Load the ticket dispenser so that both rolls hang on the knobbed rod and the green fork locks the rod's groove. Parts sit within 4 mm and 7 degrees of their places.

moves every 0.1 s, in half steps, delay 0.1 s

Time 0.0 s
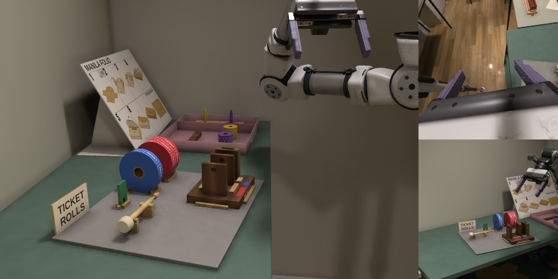C518 R553523439500568427400499499110e548552541

hold
R496502501500502500500
R489506505501506498500
R474514511501514498500
R457522519503524495500
R444528524505532495500
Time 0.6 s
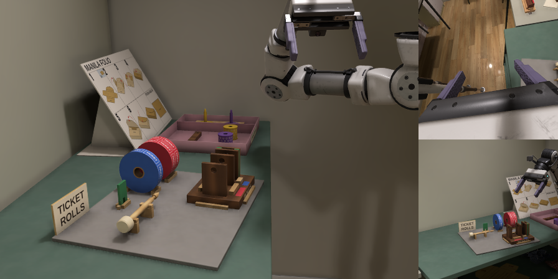C518 R550525441496569427400501506110e550553544

R435532529506536492500
R431534530506538492500
R430536532506540492500
R430536532504540493500e523504517
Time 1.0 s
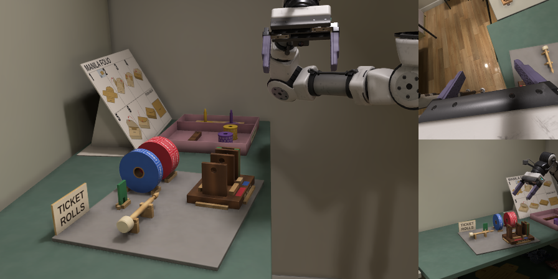C518 R537532446482572433405505531110e556554549

R430536532504540493500e518506512
R430536532506540492500
R430536534506540492500
R432536534506540492500
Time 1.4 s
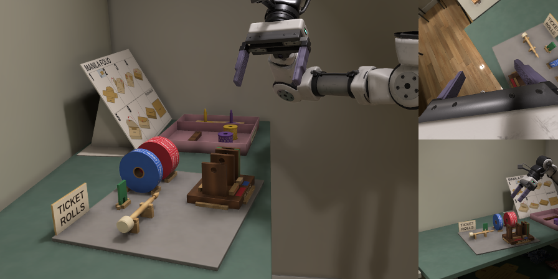C518 R522539453469576443418509556110e559554552

R432536534506540492460
R432534534506540492460
R432534534506540492460
R433536536506540492500e496494499
